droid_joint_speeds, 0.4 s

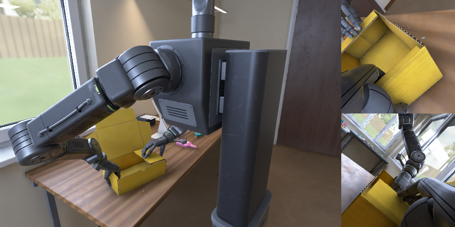R joints 45 53 -100 100 2 19 39, 357 -74 71, 10 51 -86, 17 84 52, 81, tips 12 -8 104, 17 86 105, 3 87 105, -10 86 102, -23 85 87. L joints 52 41 -93 88 88 -44 -61, 404 127 16, 2 13 -99, 16 98 14, 3, tips 14 -31 104, 17 -46 104, 4 -47 103, -10 -48 100, -23 -47 91. Torso joints 810. Base. Camera -269 503 552, 63 -72 -29, -75 -66 -1

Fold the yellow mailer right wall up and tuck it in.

[-0.03, -0.06, -0.01, -0.13, -0.01, 0.08, -0.02, 0.06, 0.002, 0.000, -0.001, 0.000, -0.008, 0.000, 0.000, -0.010, -0.001, 0.000, -0.009, 0.000, 0.000, -0.003, 0.001, 0.00, 0.00, 0.00, 0.00, 0.00, 0.00, 0.00, 1.00, 0.000, 0.000, 0.000, 0.000, 0.000, 0.000, 0.000, 0.000, 0.000, 0.000, 0.000, 0.000, 0.000, 0.000, 0.000, 0.000, 0.000, 0.000, 0.000]
